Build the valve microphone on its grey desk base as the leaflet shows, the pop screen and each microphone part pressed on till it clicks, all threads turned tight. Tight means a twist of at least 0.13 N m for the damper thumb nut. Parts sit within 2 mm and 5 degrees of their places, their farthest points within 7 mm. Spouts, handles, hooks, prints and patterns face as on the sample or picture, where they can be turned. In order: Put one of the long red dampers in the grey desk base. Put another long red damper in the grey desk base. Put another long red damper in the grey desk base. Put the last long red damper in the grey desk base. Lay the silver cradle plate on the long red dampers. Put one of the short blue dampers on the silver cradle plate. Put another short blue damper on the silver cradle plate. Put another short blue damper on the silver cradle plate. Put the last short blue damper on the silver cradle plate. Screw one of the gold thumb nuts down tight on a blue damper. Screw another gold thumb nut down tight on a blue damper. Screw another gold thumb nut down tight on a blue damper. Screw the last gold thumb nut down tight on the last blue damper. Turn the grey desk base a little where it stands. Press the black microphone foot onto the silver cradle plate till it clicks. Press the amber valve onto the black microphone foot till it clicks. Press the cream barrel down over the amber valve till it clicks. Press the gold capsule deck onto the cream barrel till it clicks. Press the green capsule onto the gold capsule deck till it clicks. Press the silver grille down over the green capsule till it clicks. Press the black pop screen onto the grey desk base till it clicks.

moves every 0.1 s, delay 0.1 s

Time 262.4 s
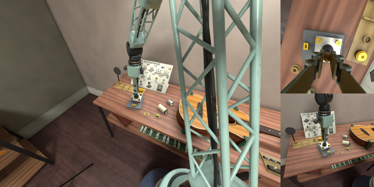C542 R489631405500600500524500597018e518464326 E495542

R500502499
hold
hold
hold
R500503499
R500506499
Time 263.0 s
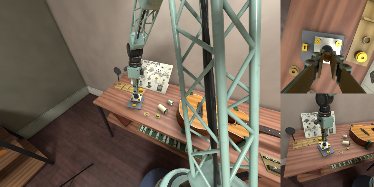C542 R489632405500600500524500597018e518464326 E495542

R500507499
R500505500
R500504500
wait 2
R500502500
R501500500
hold
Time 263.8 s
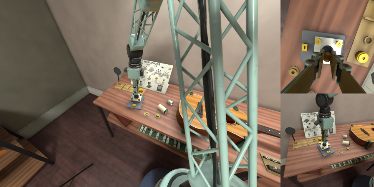C542 R489633405500600500524500597018e517465327 E495542

hold
R500502500
R500504500
hold
hold
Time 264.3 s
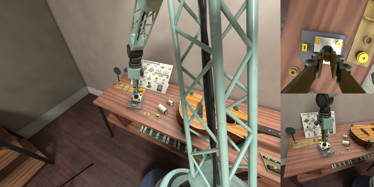C542 R489633405500600500524500597018e517465327 E495542

R500506500
R500508500
hold
hold
R500504500
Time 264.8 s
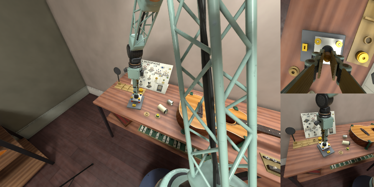C542 R489633405500600500524500597018e517465327 E495542

R499500500
hold
hold
R500502500
R500504500
hold
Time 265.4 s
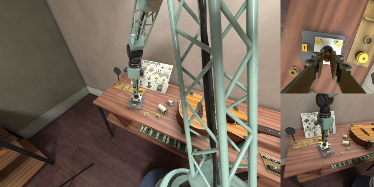C542 R489633405500600500524500597018e517465327 E495542

hold
R500506500
R500508500
hold
hold
R500504500
R501500500
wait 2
R499502500
R499504500
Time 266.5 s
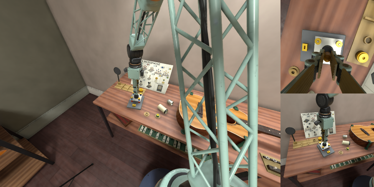C542 R489633405500600500524500597018e517465327 E495542

hold
R500504500
hold
hold
R500506500
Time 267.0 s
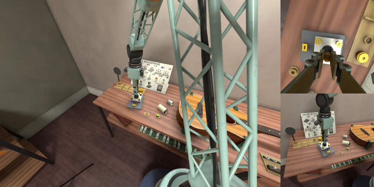C542 R489633405500600500524500597018e517465327 E495542

R500508500
hold
R500509500
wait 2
R500504500
R500500501
R500499501
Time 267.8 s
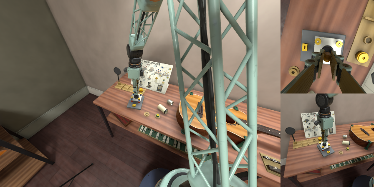C542 R489633405500600500524500597018e517465327 E495542

R500500500
R500502500
R500504500
hold
hold
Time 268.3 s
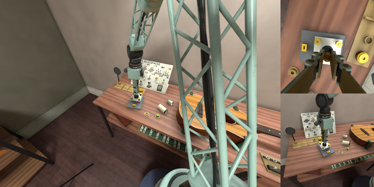C542 R489634405500600500524500597018e517465327 E495542

hold
R499504500
R500508500
R500511501
R500511500
R500514500
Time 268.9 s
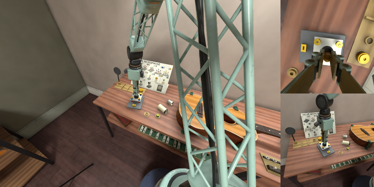C542 R489636405500600500524500597018e517466329 E495542

R500518500
hold
hold
R500514500
R500509500
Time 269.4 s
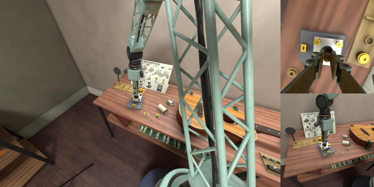C542 R489636406500600501524499597018e516466329 E495542

R500504500
R500500500
R500499500
hold
hold
R500499500500500500516
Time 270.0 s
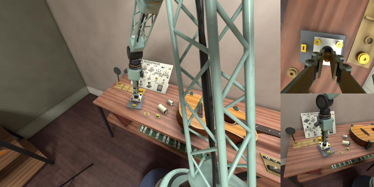C542 R489636405500600501524500597018e517466328 E495542

hold
hold
R500499500499500500500
R500500500
hold
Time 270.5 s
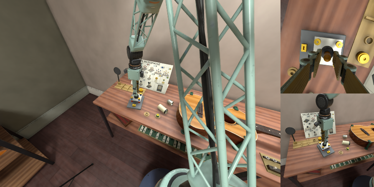C542 R489635405500600500524500597034e517465328 E495542

hold
hold
R500491500500500500527
R501481500
R505469498500502498500
R512467495498504494500
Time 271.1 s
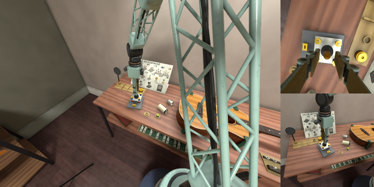C542 R489630405500600500524500597051e518464326 E495542

R527481487495509487500
R541500482493515480500
R549515479491518477500
R551517478489518476500
R552517477487518476500
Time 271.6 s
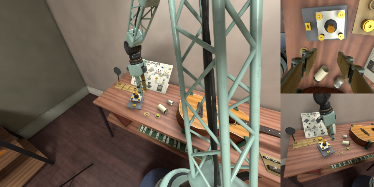C542 R507626397524596487545500589061e517464325 E495542

R551518477485518476500
R551517478484518478500
R550518478483517479500
R547520479483516481500
R540523481484514484500
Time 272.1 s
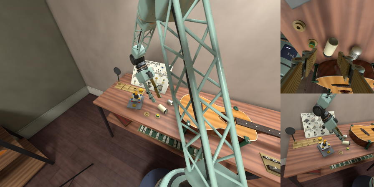C542 R532634385546576453571501570061e515480347 E495542

R527523488488509489500
R514520493493504494500
R504511497498501497500
hold
R500500500
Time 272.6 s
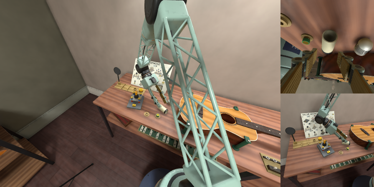C542 R542643380548562437579501561061e518496365 E495542

hold
R500501500
R500507500
R500514500
R500521500
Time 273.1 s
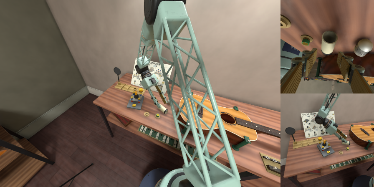C542 R542645380548562438579500561061e518497365 E495542

R500523500
R500521501
R500516500
R500509500
R500503500
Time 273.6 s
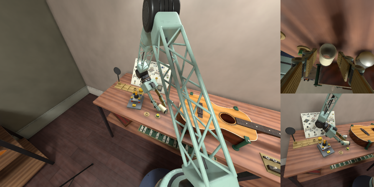C542 R542655380548561437579500561061e516504371 E495542

hold
hold
R500500500500500500460
R500500500500500500460
R500500500500500500460
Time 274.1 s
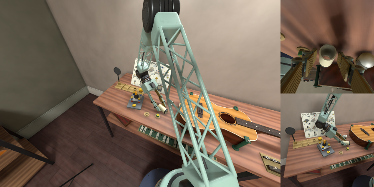C542 R542655380548562438579500561053e516504371 E495542

R500500500500500500460
R500500500500500500460
R500500500500500500490
R500500500500500500490
R500500500500500500490
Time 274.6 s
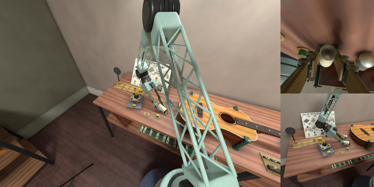C542 R542655380548562438579500561042e516504371 E495542

hold
hold
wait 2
R500492500
R498483501501499501500
R491475505506494506500
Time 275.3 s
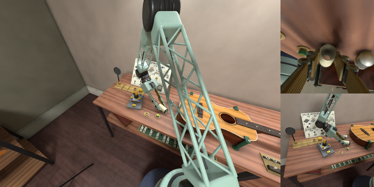C542 R542652380548562438579500562041e517501369 E495542

R483473509511489510500
R477472510514485513500
R475476512515483516500
R474477513515483519500
R473477514515482521500
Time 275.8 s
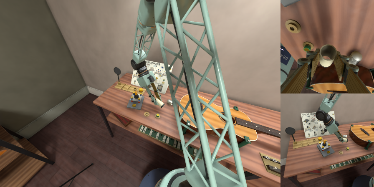C542 R532641386545582464562500578041e515481349 E495542

R471476515514481524500
R469476515513480526500
R472477514510482526500
R475479513508483524500
R477482513506485522500
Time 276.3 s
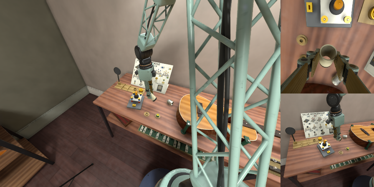C542 R517629393515599496532499595041e525460321 E495542

R478483512504486520500
R480484511502486520500
R480484510502486520500
R480484511501486520500
R479483511500486521500
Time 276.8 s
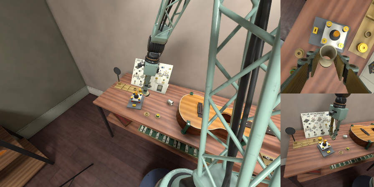C542 R506620398482598502506499600041e535455313 E495542

R477484512498485523500
R473484513497483526500
R471486515496482527500
R478495512496486522500
R487503508497492515500
